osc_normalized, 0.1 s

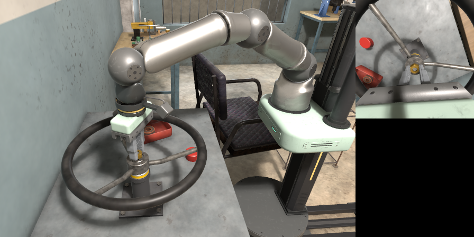R 632 367 184, 0 0 -100, 44 90 0, 22. Base. Camera 566 852 589, -6 -84 -54, -100 8 0

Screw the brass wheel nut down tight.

[0.000, 0.000, -0.002, 0.001, 0.001, -0.318, 1.00, 0.000, 0.000, 0.000]
